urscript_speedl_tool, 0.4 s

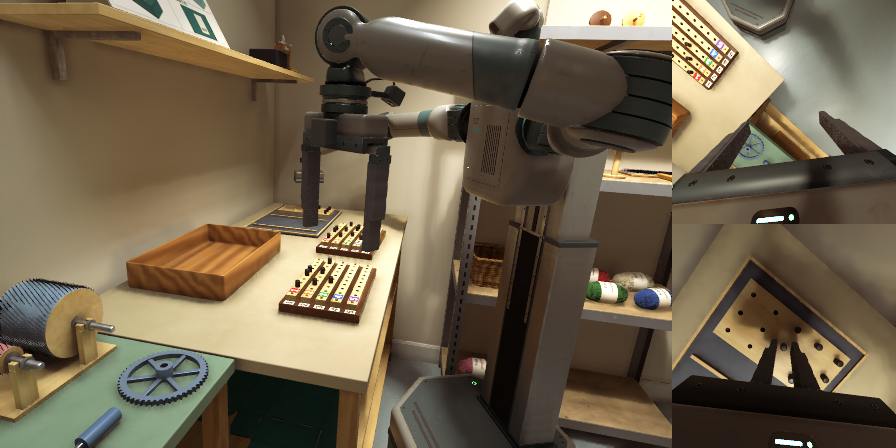R -114 409 1814, -5 99 14, 96 0 29, 25. L 11 163 574, 0 100 0, 64 0 -77, 128. Base. Camera 1229, 1 26 97, 100 -5 0

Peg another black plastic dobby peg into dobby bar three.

speedl(in_tool([0.001, 0.000, 0.001, 0.00, 0.00, 0.00]), a=5) # right
rq_move(241) # right
speedl(in_tool([0.000, 0.000, 0.000, 0.00, 0.00, 0.00]), a=5) # left
rq_move(0) # left
set_base([0.000, 0.000, 0.000])
